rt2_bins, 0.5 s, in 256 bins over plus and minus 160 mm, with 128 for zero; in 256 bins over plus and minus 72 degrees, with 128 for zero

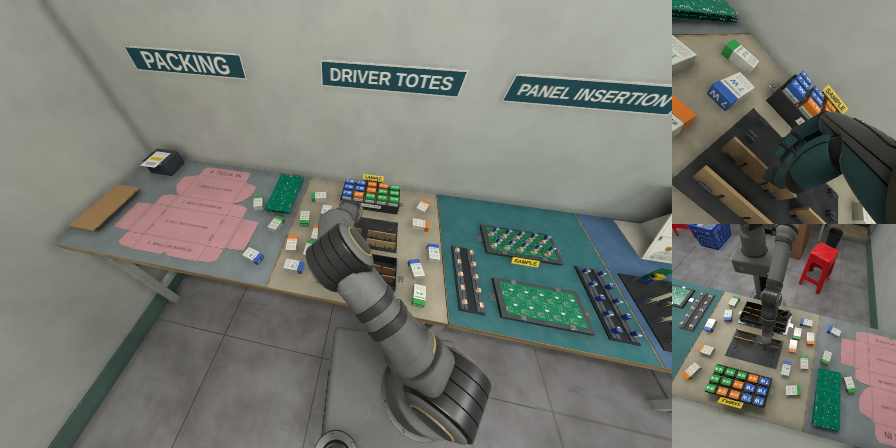R 572 184 62, 0 0 -100, 100 -9 0, 14, tips 12 26 104, 18 52 106, 4 53 105. Base. Camera 15 168 753, 62 7 -78, 12 -99 0

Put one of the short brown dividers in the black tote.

0 128 128 113 128 129 128 207 128 128 128 128 128 128 128 128 128 128 128 128
